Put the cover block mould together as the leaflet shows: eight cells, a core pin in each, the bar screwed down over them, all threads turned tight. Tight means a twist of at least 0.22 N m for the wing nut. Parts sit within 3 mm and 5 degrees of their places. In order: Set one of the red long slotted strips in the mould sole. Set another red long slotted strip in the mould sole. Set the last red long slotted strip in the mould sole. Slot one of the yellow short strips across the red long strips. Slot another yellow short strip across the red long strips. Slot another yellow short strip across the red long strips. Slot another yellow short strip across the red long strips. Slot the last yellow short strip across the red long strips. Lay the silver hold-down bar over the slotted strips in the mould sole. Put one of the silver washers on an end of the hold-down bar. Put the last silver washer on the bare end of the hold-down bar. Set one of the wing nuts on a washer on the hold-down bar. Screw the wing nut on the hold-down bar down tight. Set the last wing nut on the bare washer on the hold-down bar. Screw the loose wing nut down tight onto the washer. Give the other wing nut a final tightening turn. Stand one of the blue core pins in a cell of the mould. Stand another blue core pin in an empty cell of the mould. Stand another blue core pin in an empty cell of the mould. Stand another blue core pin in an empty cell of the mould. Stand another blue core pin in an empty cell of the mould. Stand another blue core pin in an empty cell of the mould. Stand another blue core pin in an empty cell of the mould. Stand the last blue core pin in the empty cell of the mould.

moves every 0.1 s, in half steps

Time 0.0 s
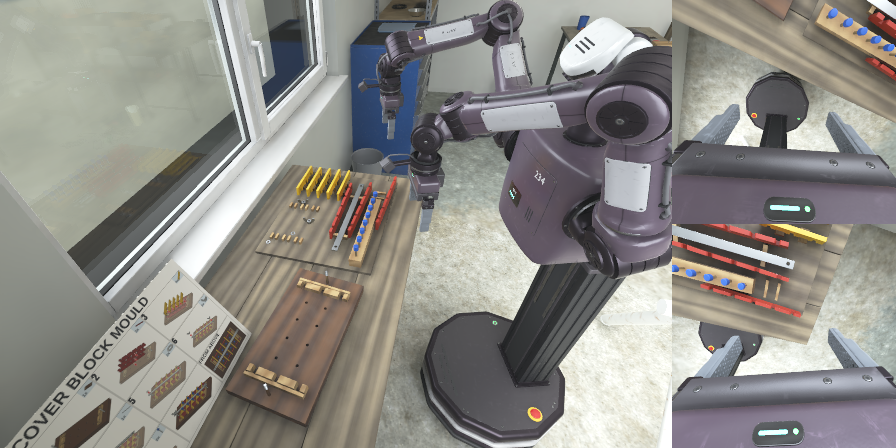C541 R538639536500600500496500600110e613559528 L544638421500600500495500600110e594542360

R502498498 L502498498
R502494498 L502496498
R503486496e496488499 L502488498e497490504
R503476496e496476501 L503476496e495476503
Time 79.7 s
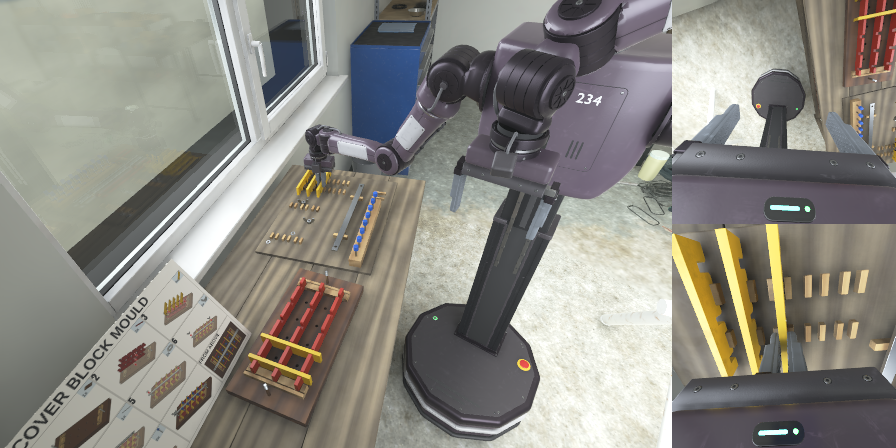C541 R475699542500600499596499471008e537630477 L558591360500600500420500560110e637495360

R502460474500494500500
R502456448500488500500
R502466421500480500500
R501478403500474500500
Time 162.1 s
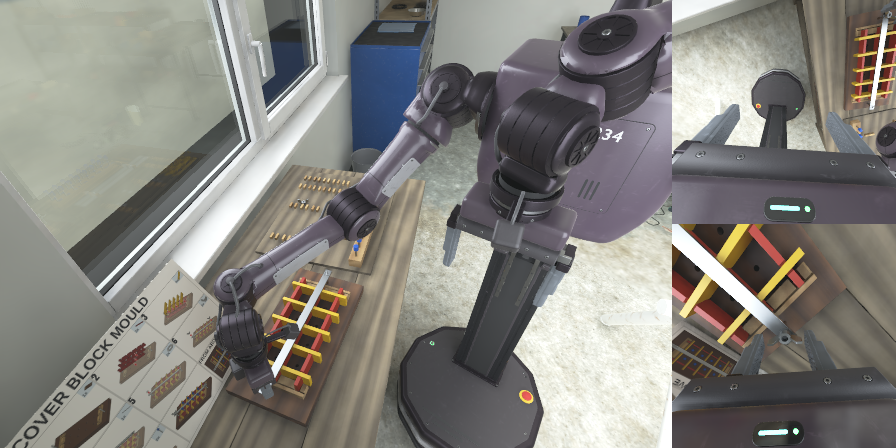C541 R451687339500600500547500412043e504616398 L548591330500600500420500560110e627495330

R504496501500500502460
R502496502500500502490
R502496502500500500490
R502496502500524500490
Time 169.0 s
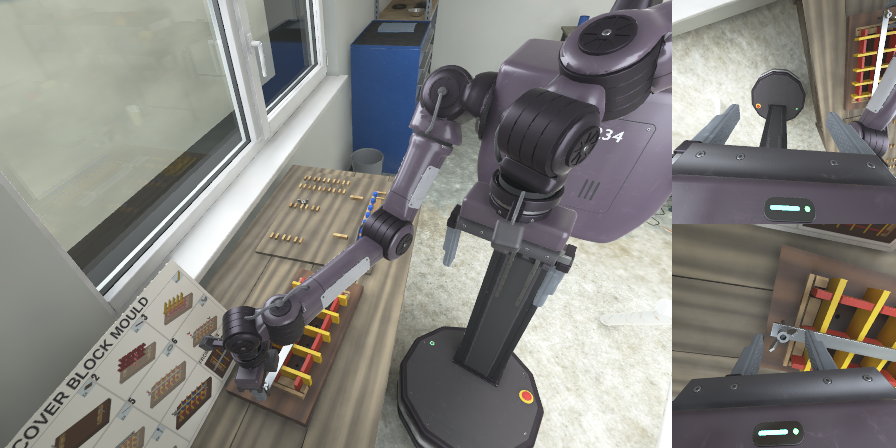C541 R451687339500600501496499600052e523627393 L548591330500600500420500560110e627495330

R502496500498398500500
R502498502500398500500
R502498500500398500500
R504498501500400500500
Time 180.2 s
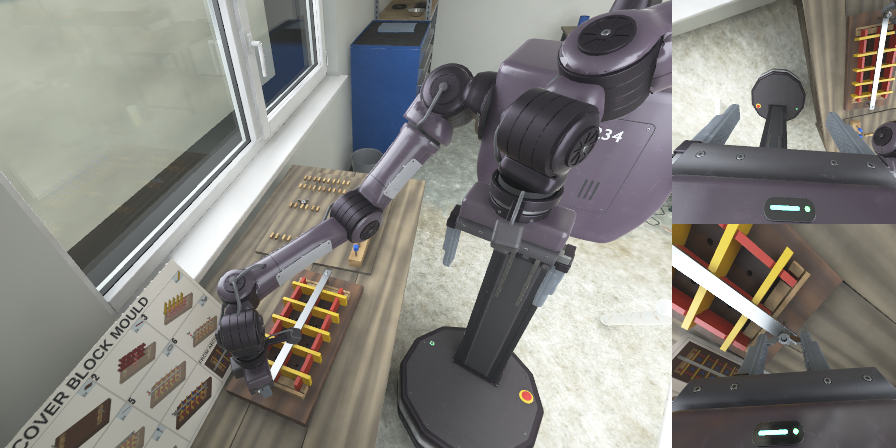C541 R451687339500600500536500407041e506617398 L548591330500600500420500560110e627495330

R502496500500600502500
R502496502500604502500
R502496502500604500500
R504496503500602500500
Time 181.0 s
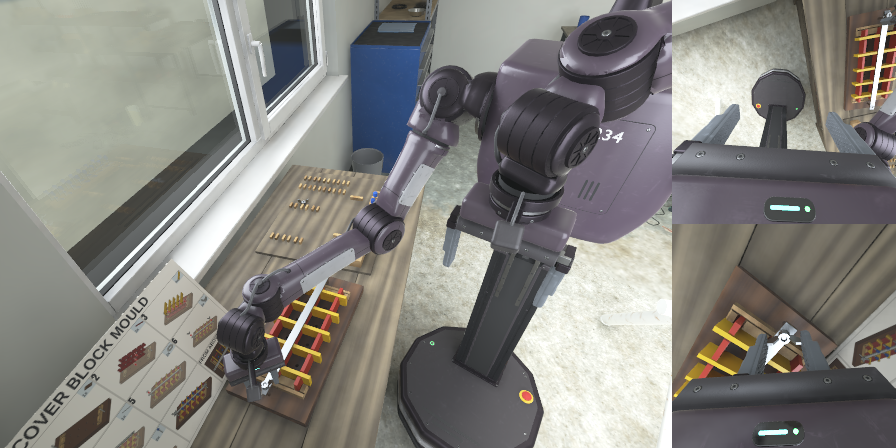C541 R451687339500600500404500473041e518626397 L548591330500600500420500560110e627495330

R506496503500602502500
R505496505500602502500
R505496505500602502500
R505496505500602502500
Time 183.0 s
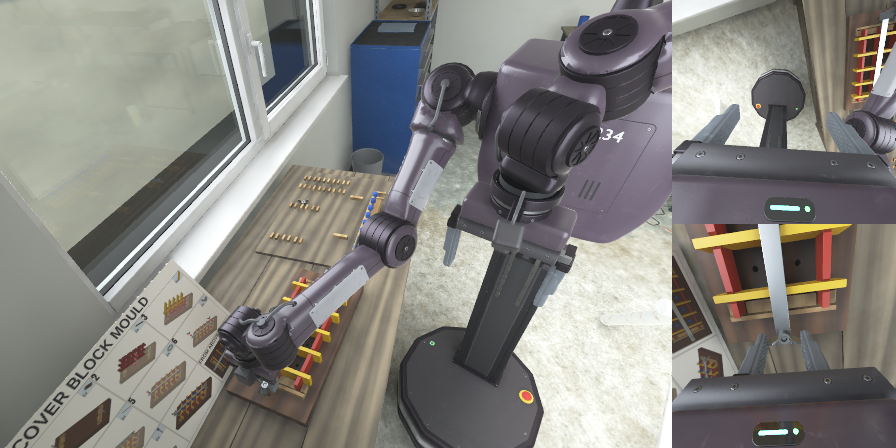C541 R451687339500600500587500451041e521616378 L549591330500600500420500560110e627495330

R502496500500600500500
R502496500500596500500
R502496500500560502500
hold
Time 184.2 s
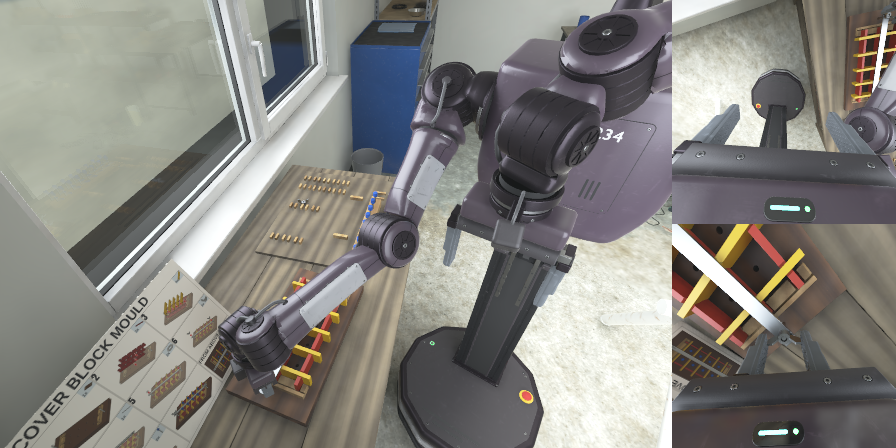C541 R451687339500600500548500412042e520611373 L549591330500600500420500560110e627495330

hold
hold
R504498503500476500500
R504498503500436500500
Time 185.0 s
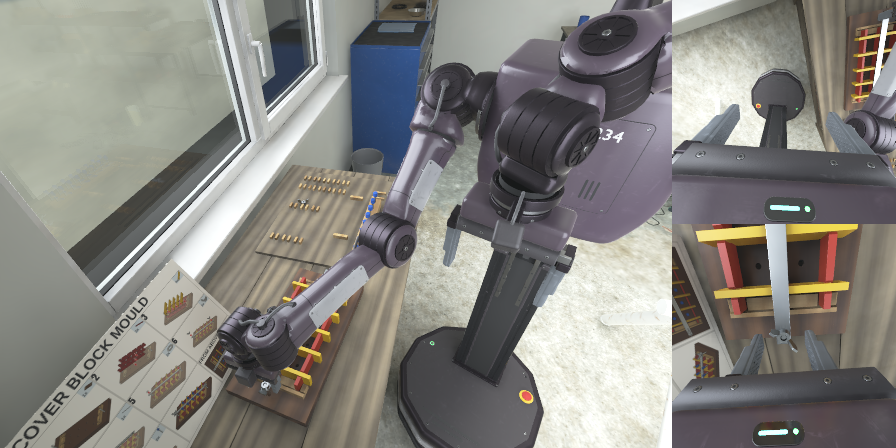C541 R451687339500600501597500474052e521616379 L548591330500600500420500560110e627495330

R504498503500398500500
R504498501500400500500
R502496500498400500500
R504498501498400500500
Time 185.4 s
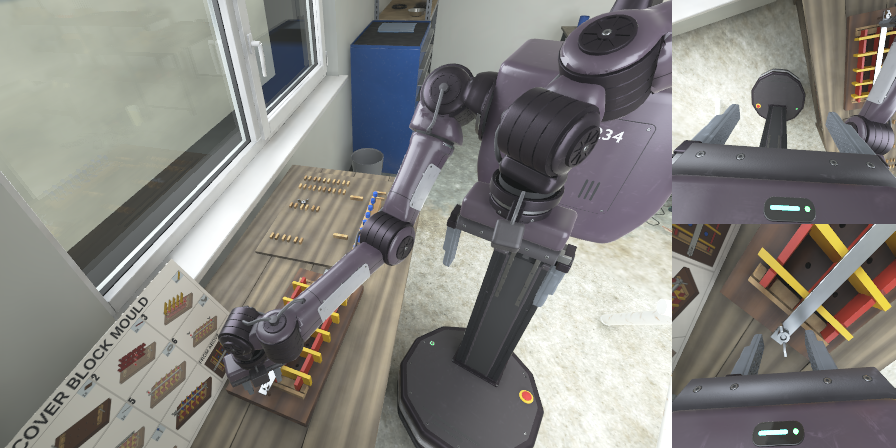C541 R451687339500600500587500550052e522622385 L548591330500600500420500560110e627495330

R502498502500400500500
R502496502500400500500
R504496501500398500500
R504498501500400500500
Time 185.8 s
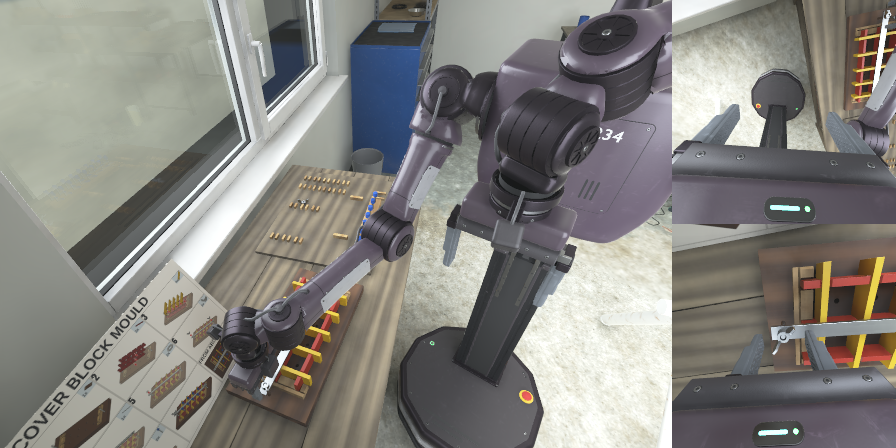C541 R451687339500600501526500596052e523626392 L548591330500600500420500560110e627495330

R502498500500400500500
R502498500498400500500
R504498501498424500500
R504498501500464500500
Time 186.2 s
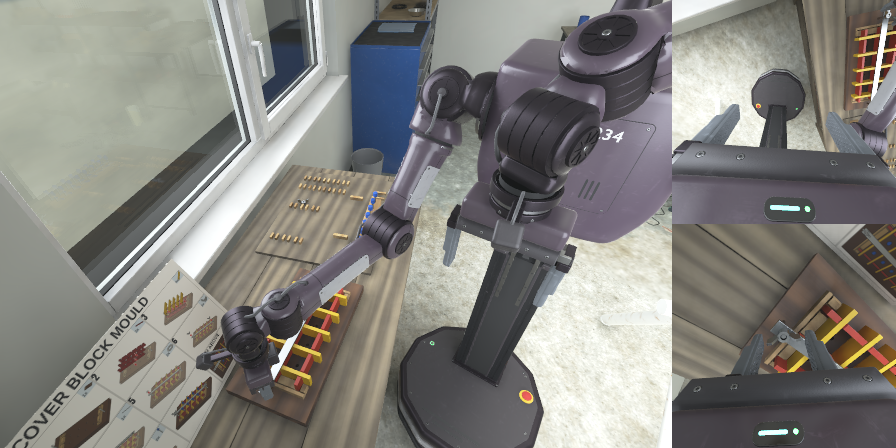C541 R451687339500600500458500591052e523627395 L548591330500600500420500560110e627495330

R502496500
hold
R502496500500502500460
R502498500500500500460
R502498500500500500460
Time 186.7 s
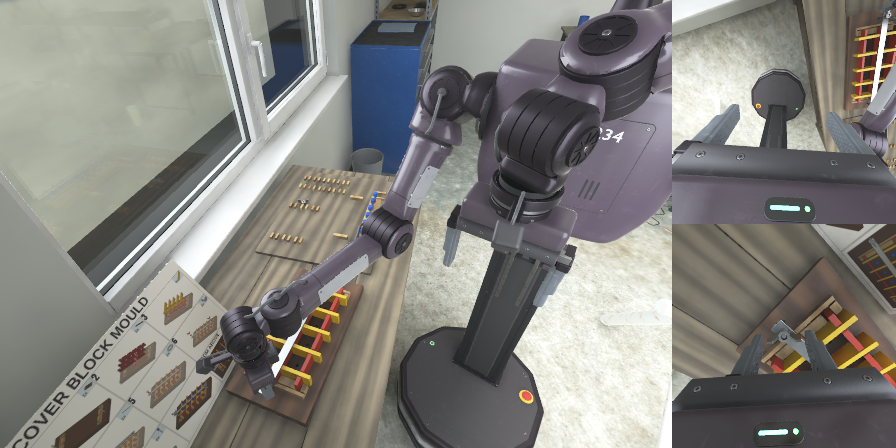C541 R451687339500600500454500589052e523627395 L548591330500600500420500560110e627495330

hold
hold
R504498501500500502460
R504498501500500502490
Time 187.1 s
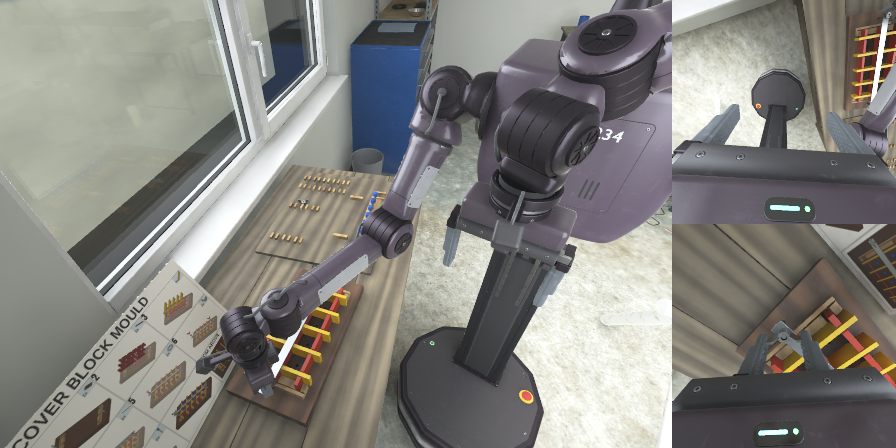C541 R451687339500600500455500589041e523627395 L548591330500600500420500560110e627495330

R504498501500500500490
R504498501500524500490
R504498501500564500500
R504498501500592500500
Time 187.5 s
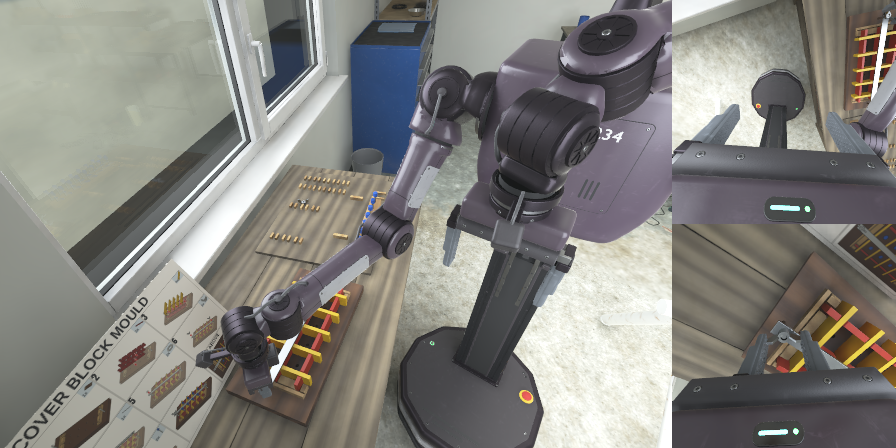C541 R451687339500600500476500597041e523627394 L548591330500600500420500560110e627495330

R504498501500600500500
R504498501500602500500
R504498503500602500500
R504498503500602500500
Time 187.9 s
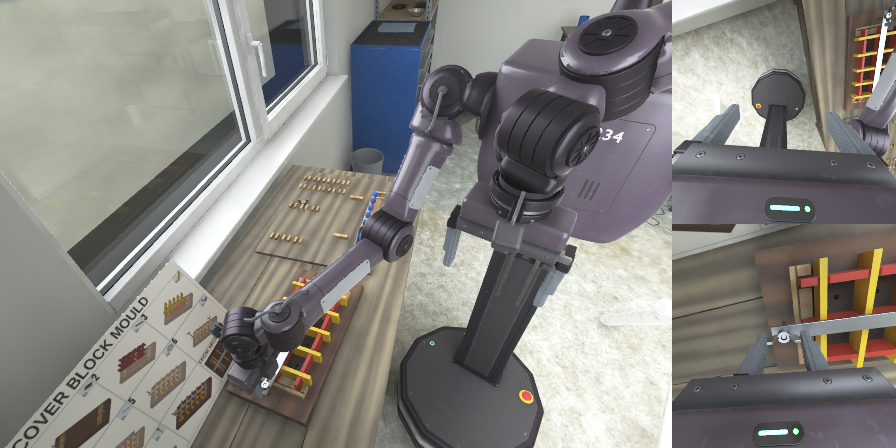C541 R451687339500600500551500586041e522625390 L548591330500600500420500560110e627495330

R504498503500600502500
R504498503500600502500
R504498503500602500500
R504498503500600502500
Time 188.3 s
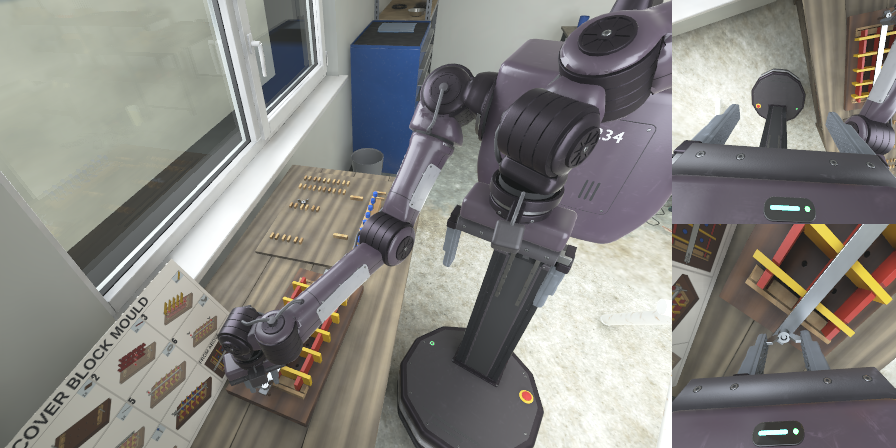C541 R451687339500600500597500526041e521620383 L548591330500600500420500560110e627495330

R504498503500600502500e497476469
R504498503500602502500
R504498503500602502500
R504498503500600502500
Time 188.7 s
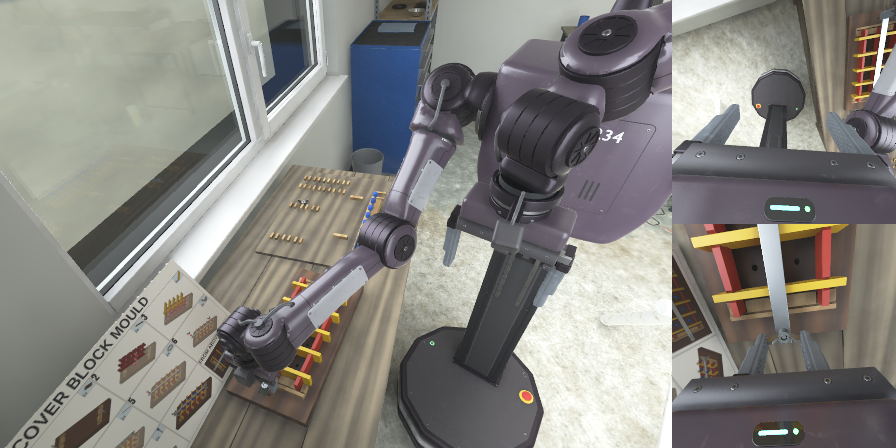C541 R451687339500600500587500450041e520614376 L548591330500600500420500560110e627495330

R504498503500600502500
R506498503500578500500
R506498503500536500500
hold
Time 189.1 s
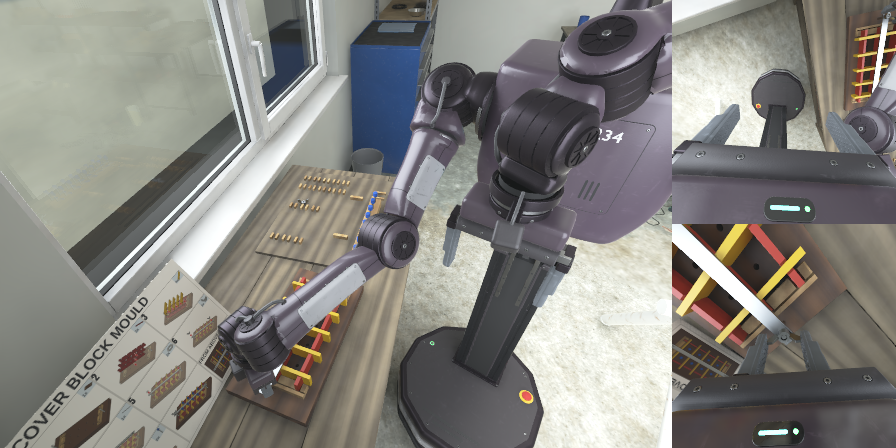C541 R451687339500600500548500412041e520611373 L548591330500600500420500560110e627495330

hold
R506498503500498500513
hold
hold
hold
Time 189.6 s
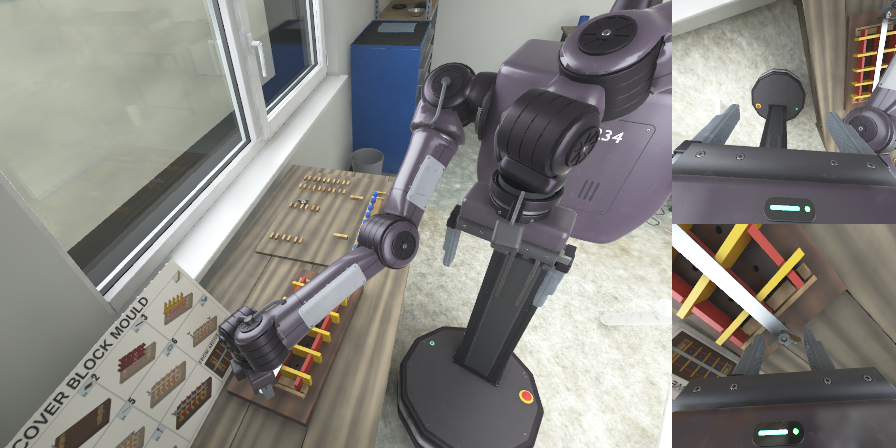C541 R451688339500600500548500412054e520611373 L548591330500600500420500560110e627495330

R502492500
R500482500
R500472502
R502474512500498500500
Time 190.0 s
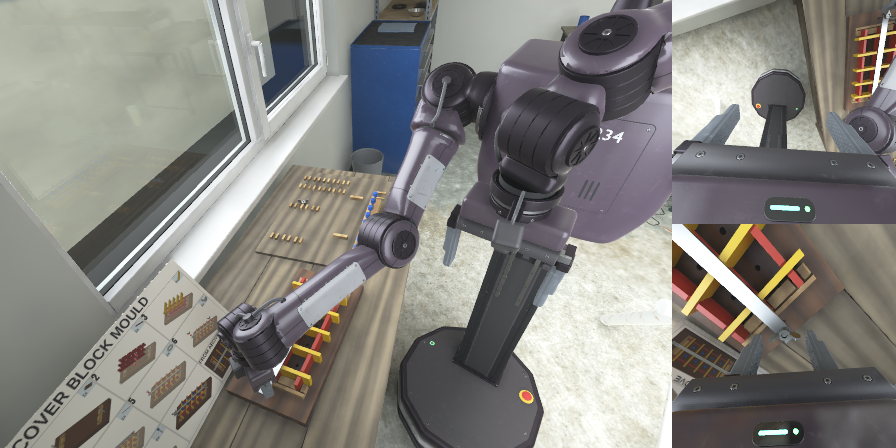C541 R451684339500600500548500413054e520610372 L548591330500600500420500560110e627495330

R504480527500496500500e497514518
R501480535500496502500e494530536
R498478536500496502500e486544565
R506488554500492500500e481556598
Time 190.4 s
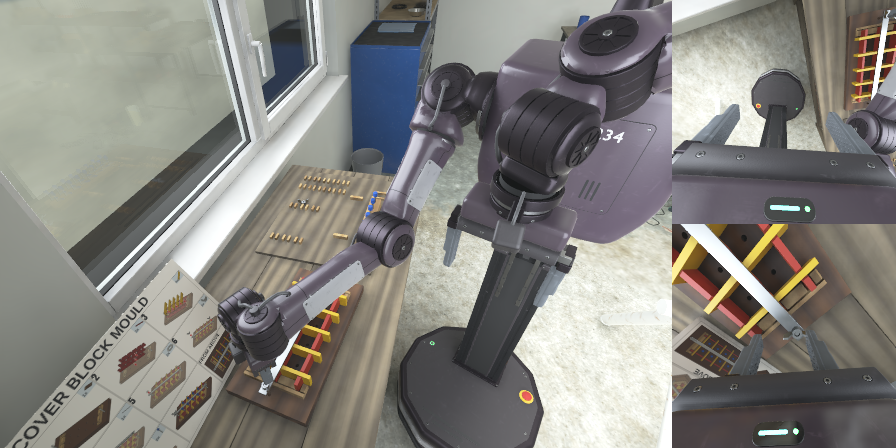C541 R450680346499600500551500414054e519617381 L549591330500600500420500560110e627495330

R513500585500484498500e485560621
R512504603500482498500e501554624
R511504609500482498500e521544609
R509506609500482500500e537536587
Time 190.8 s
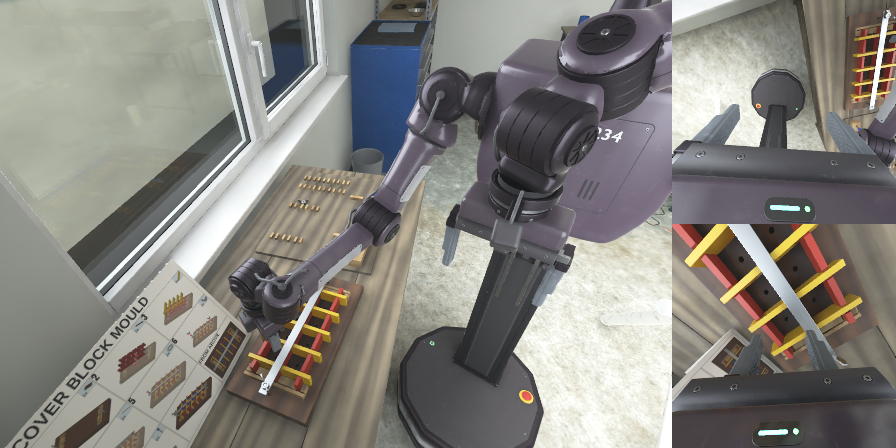C541 R452681366500600500561500421054e519629408 L548591330500600500420500560110e627495330

R507506608500482500500e546530570
R507506608500482500500e544522555
R508506606500482500500e537516546
R505508608500482500500
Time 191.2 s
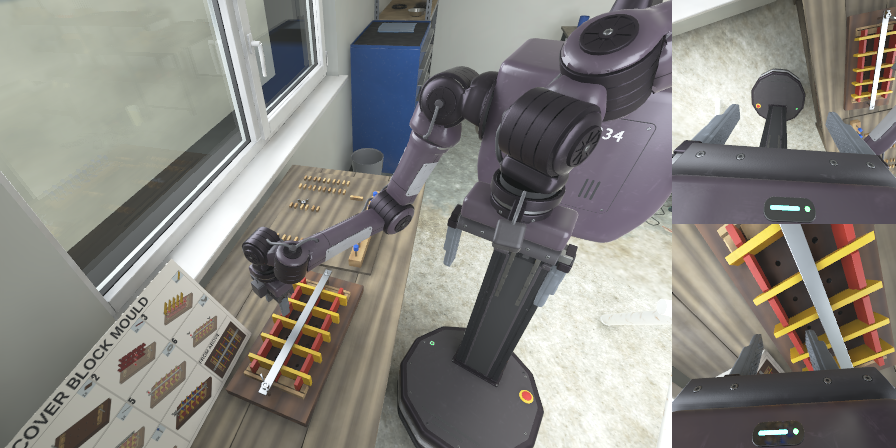C541 R453683390500600500572500430054e529635423 L549591330500600500420500560110e627495330

R505508608500482500500
R507508608502482500500
R508506606502482500500
R508506606500482500500
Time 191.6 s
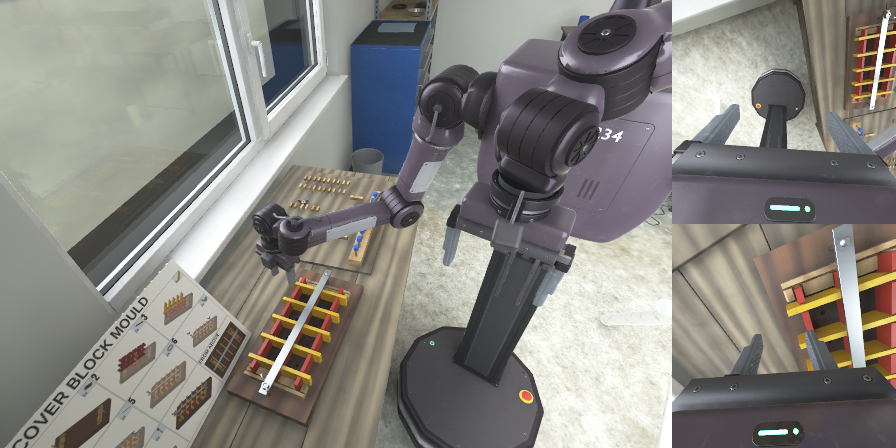C541 R454685414500600500581500441054e536637429 L548591330500600500420500560110e627495330

R508508606500482500500
R506508606502484500500
R506506606502484500500
R508506606500482500500
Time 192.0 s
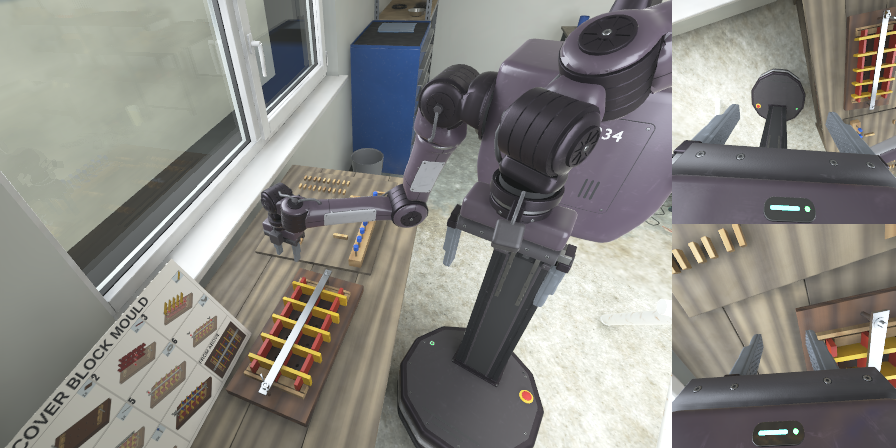C541 R455687438500600500588500452054e539637430 L548591330500600500420500560110e627495330

R507506608500482500500
R505506608502482500500
R506506606502482500500
R508506606502482500500
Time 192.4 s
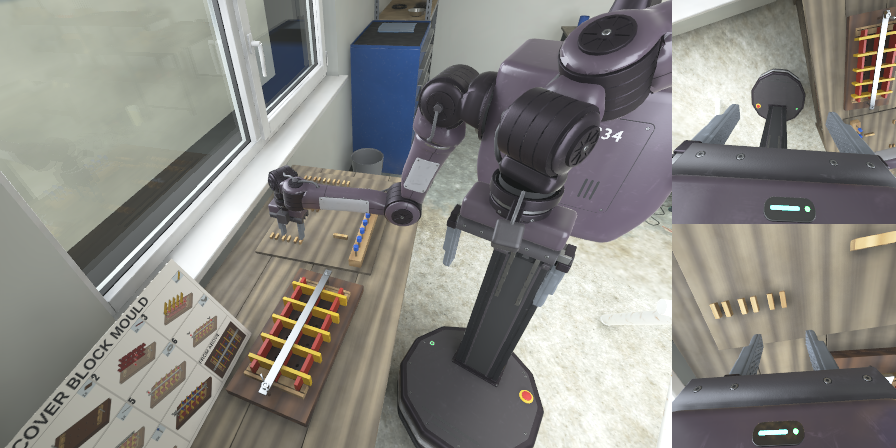C541 R456689462500600500594500465054e536637431 L548591330500600500420500560110e627495330

R508506606500482502500
R505506608500482502500
R505506608502484500500
R507506608502484500500
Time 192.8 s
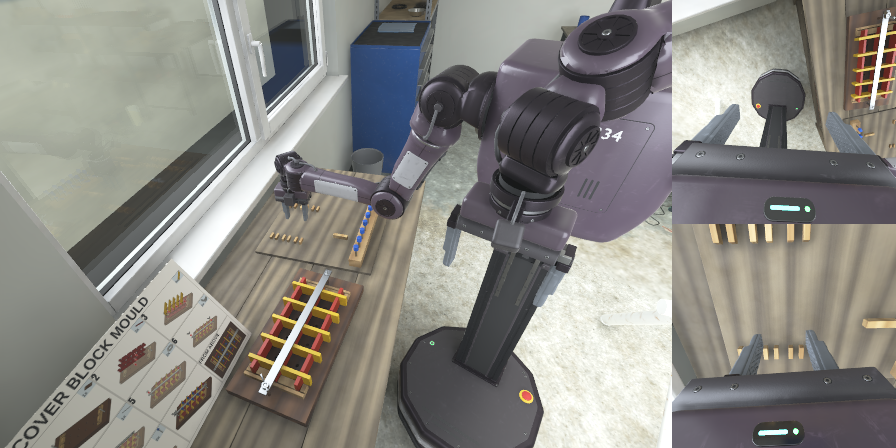C541 R456691486500600499598500478054e529634436 L548591330500600500420500560110e627495330

R508506606502482500500
R508506604502482500500
R508506603502484500500
R506508588500486500500
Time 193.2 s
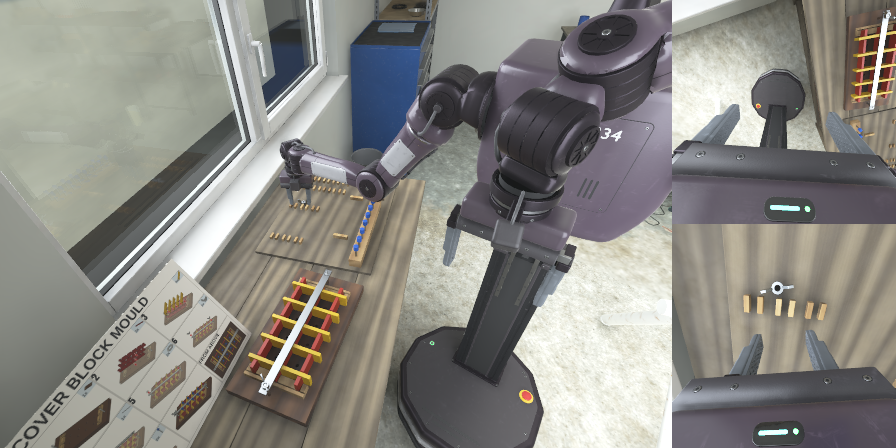C541 R458693509500600500600500492054e521627447 L548591330500600500420500560110e627495330

R504510567500488500500
R505510545502492500500
R504508527502496502500
R504508515
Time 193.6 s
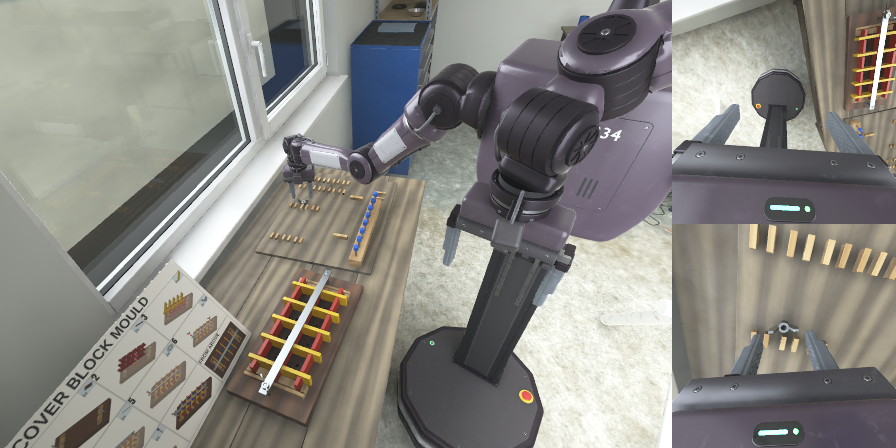C541 R458696520500600500600500498054e516620455 L548591330500600500420500560110e627495330

R503506507
R502504502
R502502500
R504500501
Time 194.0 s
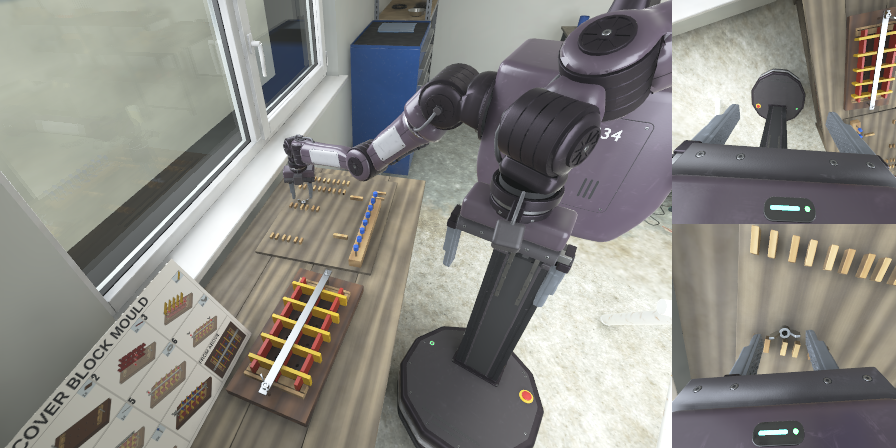C541 R458697521500600500600500498054e516619456 L548591330500600500420500560110e627495330

hold
hold
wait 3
R502500498
hold
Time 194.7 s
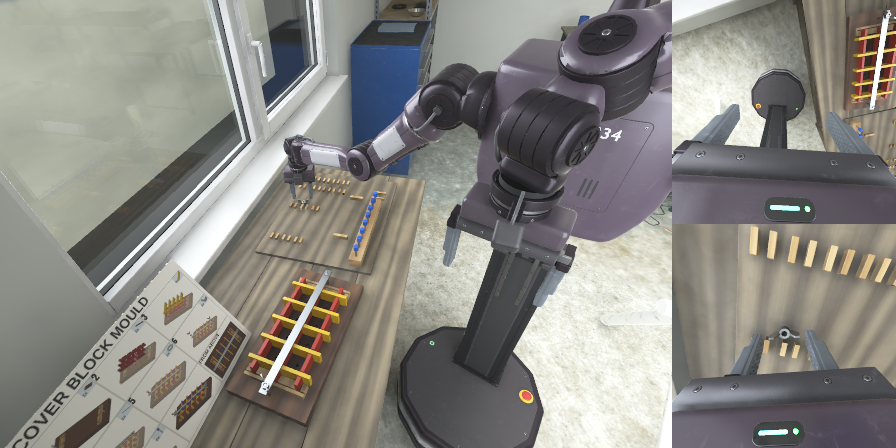C541 R458698521500600500600500498054e516619456 L548591330500600500420500560110e627495330

R502498498500498500500
hold
hold
R502510498
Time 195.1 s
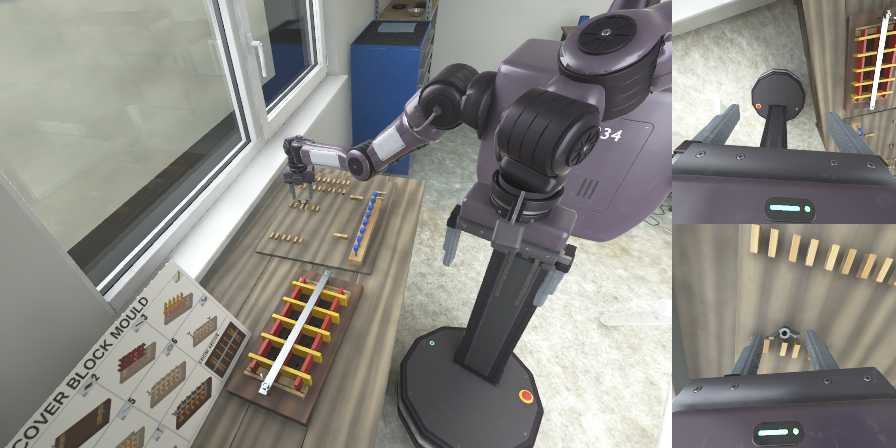C541 R458698521500600500600500499054e516619456 L548591330500600500420500560110e627495330

R503520496
R505516497
R504508501
hold
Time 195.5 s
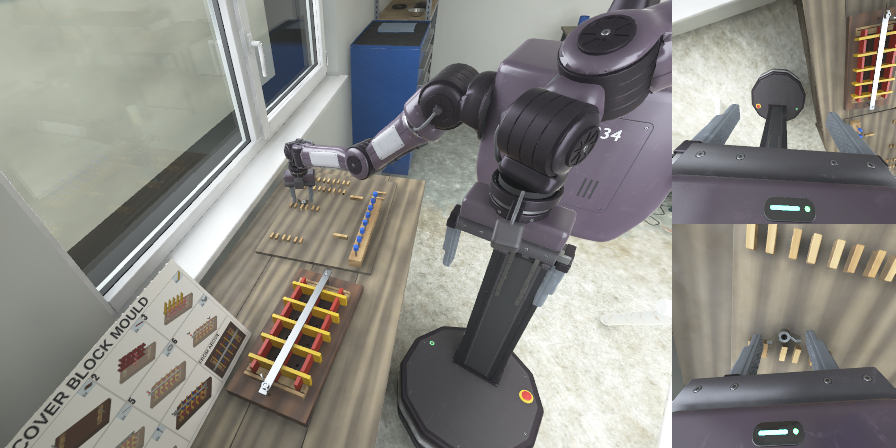C541 R458702521500600500600500499054e515618457 L548591330500600500420500560110e627495330

R502498500
R502496498500500500460
R502496498500500500460
R502498500500500500460
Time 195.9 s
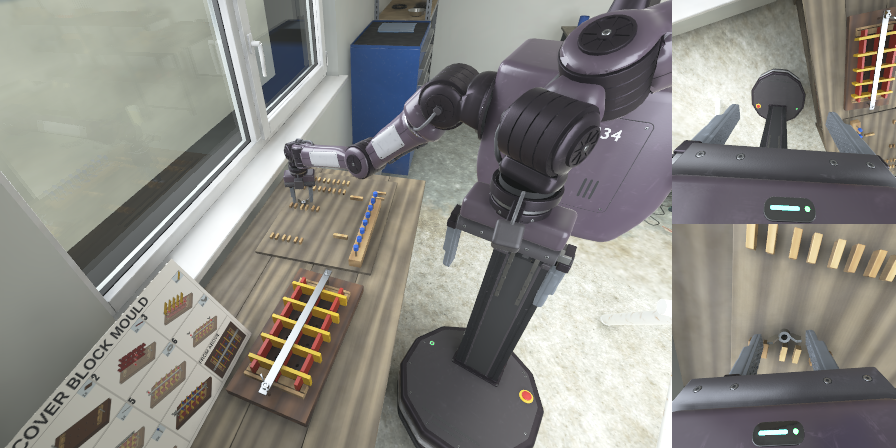C541 R458701521500600500600500499054e515618457 L548591330500600500420500560110e627495330

hold
R504498501500500500460
R504498499500500500490
R504496499500500500490
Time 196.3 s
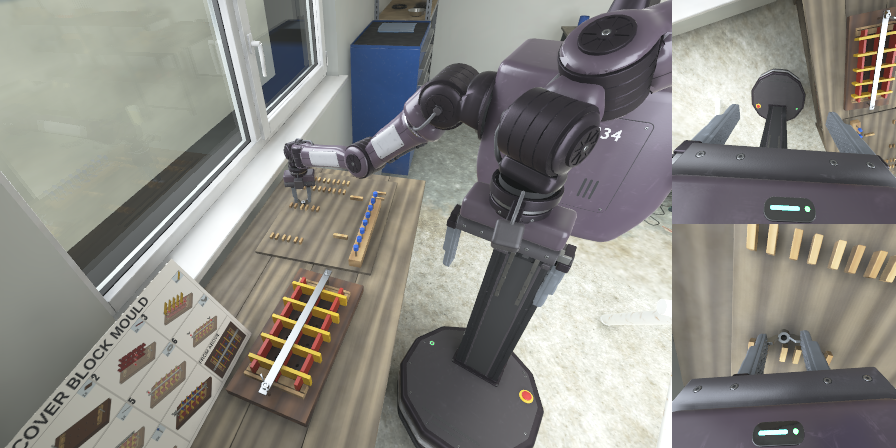C541 R458701521500600500600500499041e515617457 L548591330500600500420500560110e627495330

R504486499500500500490
R503474496500498500500
R502466476500494500500
R503464452500490500500
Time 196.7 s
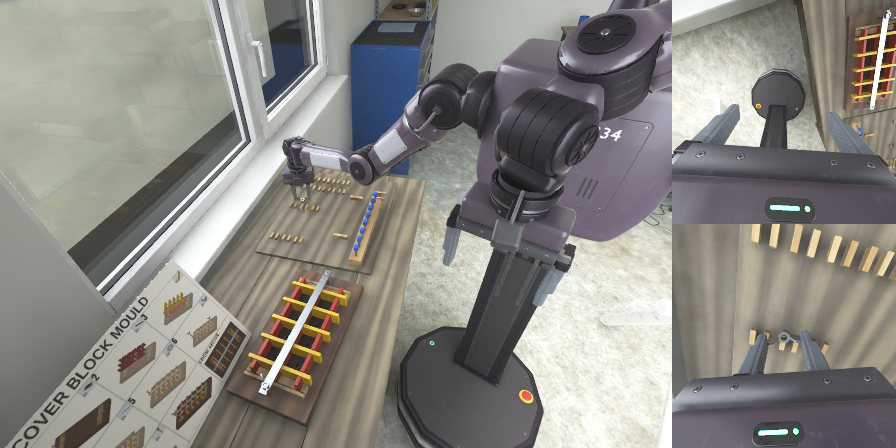C541 R458696517500600500600500502041e517621454 L548591330500600500420500560110e627495330

R504472426500484500500
R501484405500478500500
R500494397500478500500
R500498397498478500500
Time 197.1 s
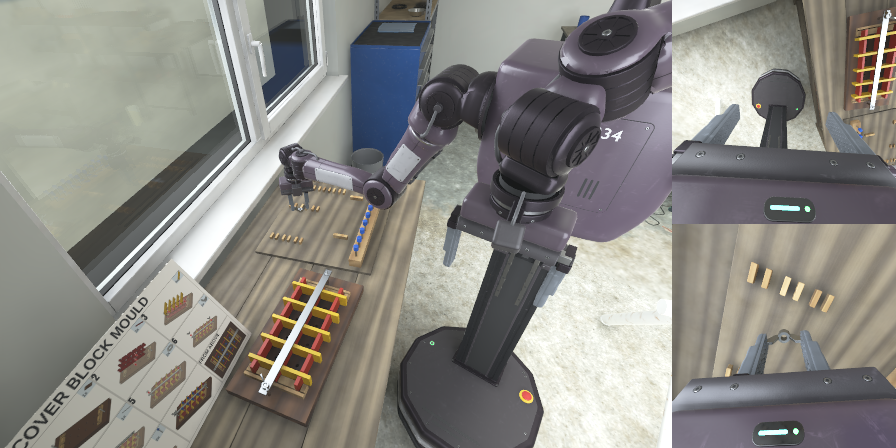C541 R457693497500600501598500518041e526631441 L549591330500600500420500560110e627495330

R502498399498478500500
R502498399498478500500
R500498399498478500500
R500498399500476500500
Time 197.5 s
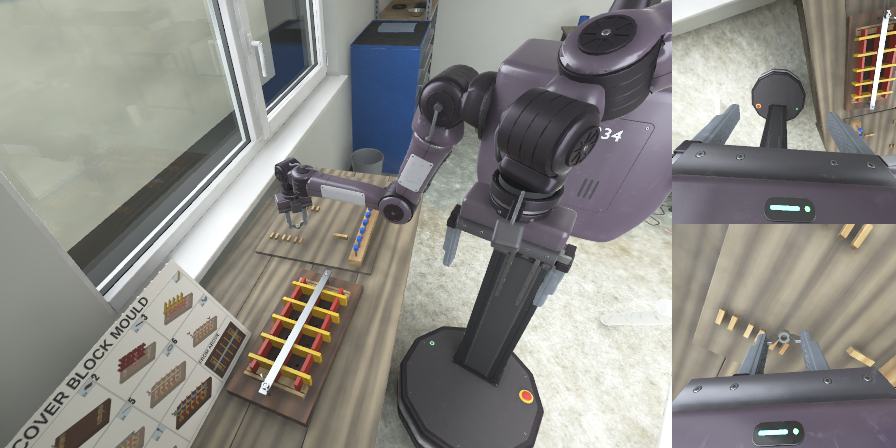C541 R457693474500600500594500535041e535636432 L548591330500600500420500560110e627495330

R502498399500476500500
R502498399498478500500
R502498399498478500500
R502498399500478500500
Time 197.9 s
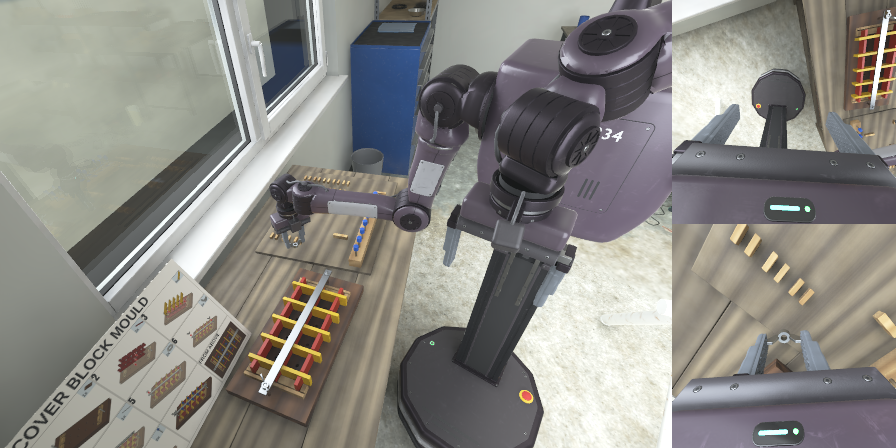C541 R457693451501600501586499551041e542638426 L548591330500600500420500560110e627495330

R501498401500478500500
R501496403498478500500
R500496409498480502500
R500498421498482502500
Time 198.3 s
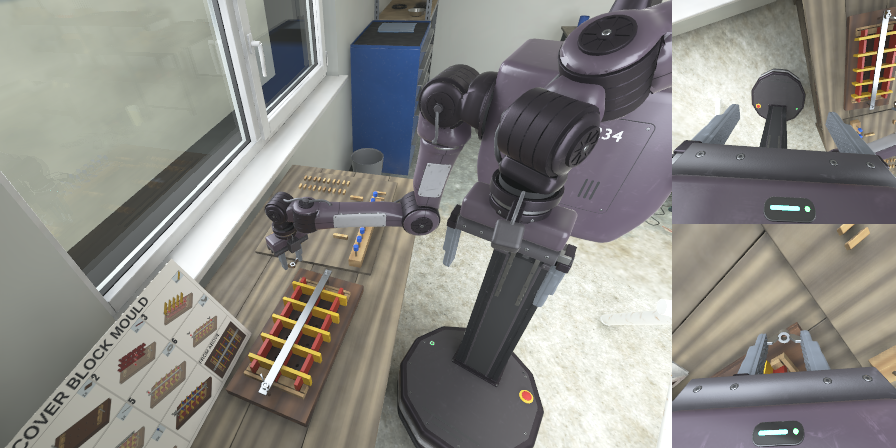C541 R457693430500600500577500564041e546639424 L548591330500600500420500560110e627495330

R501498443500486500500
R502498464500492500500
R502498484
hold
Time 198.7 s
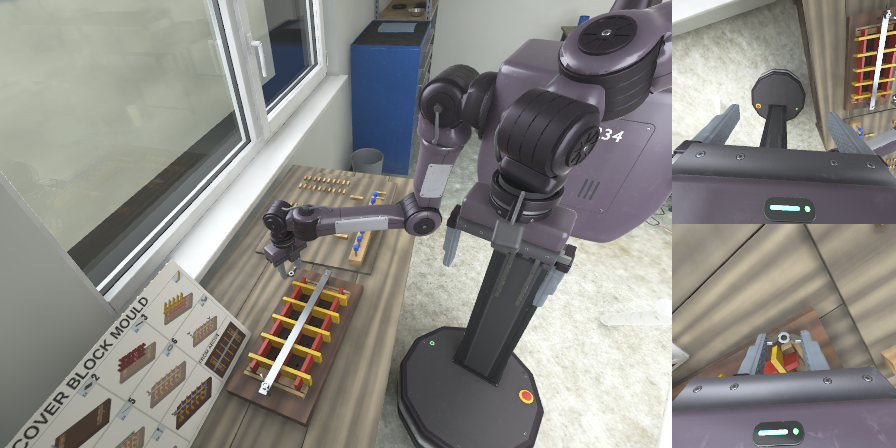C541 R457692424500600500574500568041e547639423 L548591330500600500420500560110e627495330

hold
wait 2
R502496500
R502488500e498488498 L504488501e496490499
R502472500e498472498 L504472501e496474499
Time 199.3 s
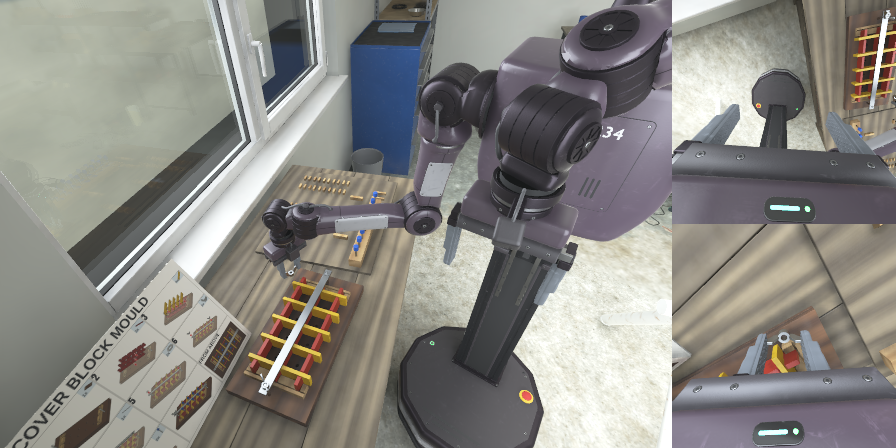C541 R456691424500600500574500568041e547638423 L548589330500600500420500560110e627494330

R504458501e498460498 L504460501e496462499
R504456501e498458500 L504458501e494460499
R504464501e496462499 L504464501e494464499
R502478500e496476499 L504480501e494478499
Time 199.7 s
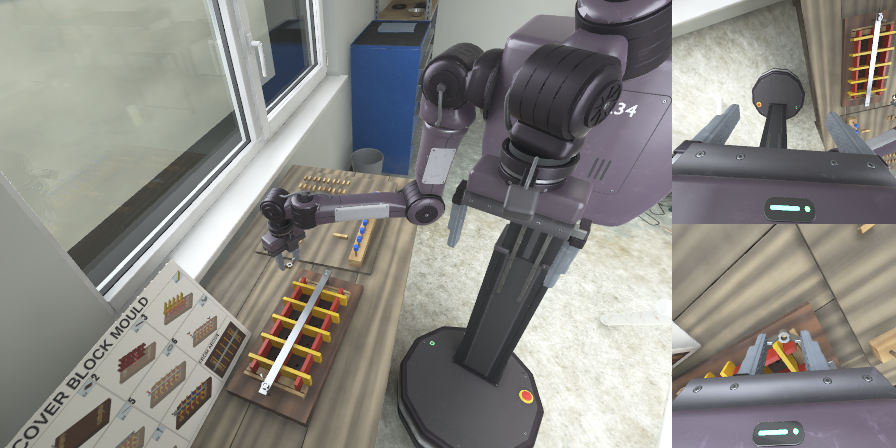C541 R457682424500600500574500568041e547630423 L549581330500600500420500560110e627486330

R502492500
hold
hold
hold
hold
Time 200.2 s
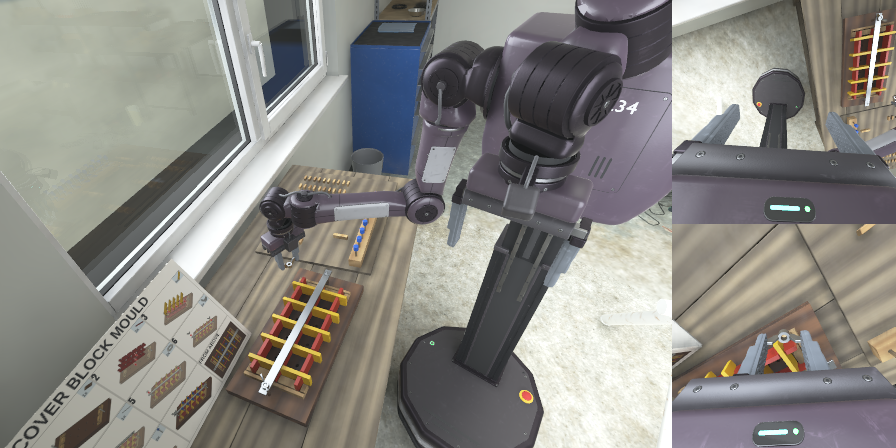C541 R457682424500600500574500568041e547629423 L548581330500600500420500560110e627485330

L504498501 B502503497
B508512487
B516523474
B523534463
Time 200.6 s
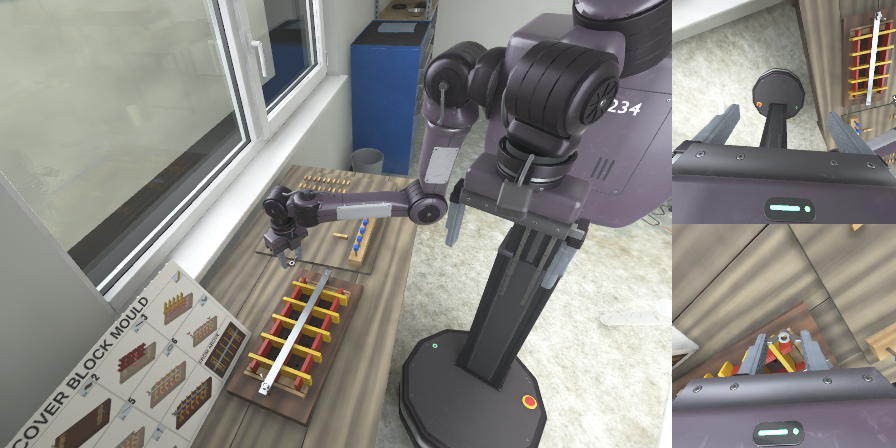C541 R459683425500600500576500564041e550629420 L547580328500600499422501563110e626485323

B529541455
B533547449
B535549446
B534548446
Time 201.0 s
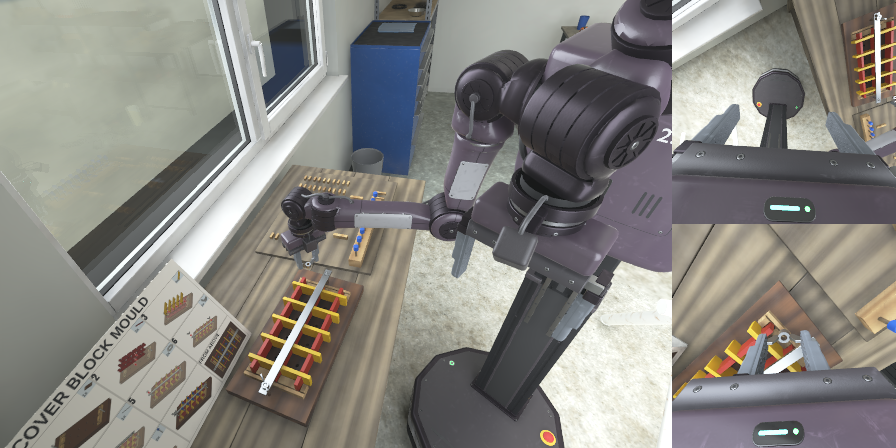C541 R472682422500600501585500552041e560629405 L544581312500600500433500574110e621485298

B532544449
B528539456
B522531465
B515521476
